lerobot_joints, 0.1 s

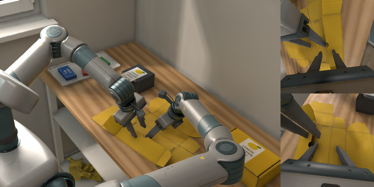R joints 93 27 -99 88 -70 57 -35, 661 -1 19, 1 50 -86, 100 -1 0, 80. L joints 104 21 -104 114 -104 78 5, 593 37 46, 36 0 -93, -93 0 -36, 44. Torso joints 537. Base. Camera -234 -704 1034, 60 54 -59, 68 -73 3
{"right_j1.pos": 92.6, "right_j2.pos": 26.9, "right_j3.pos": -98.9, "right_j4.pos": 87.6, "right_j5.pos": -70.4, "right_j6.pos": 56.6, "right_j7.pos": -35.4, "right_grip.pos": 63, "left_j1.pos": 103.5, "left_j2.pos": 21.4, "left_j3.pos": -104.2, "left_j4.pos": 114.2, "left_j5.pos": -103.6, "left_j6.pos": 77.5, "left_j7.pos": 5.0, "left_grip.pos": 35, "t1.pos": 536.9, "forward.pos": 0.0, "left.pos": 0.0, "turn_left.pos": 0.0}

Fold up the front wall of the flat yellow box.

{"right_j1.pos": 92.1, "right_j2.pos": 26.6, "right_j3.pos": -99.4, "right_j4.pos": 87.6, "right_j5.pos": -70.9, "right_j6.pos": 56.3, "right_j7.pos": -35.2, "right_grip.pos": 64, "left_j1.pos": 102.2, "left_j2.pos": 21.2, "left_j3.pos": -105.5, "left_j4.pos": 113.8, "left_j5.pos": -106.5, "left_j6.pos": 76.7, "left_j7.pos": 6.0, "left_grip.pos": 34, "t1.pos": 534.7, "forward.pos": 0.1, "left.pos": -0.1, "turn_left.pos": 0.0}
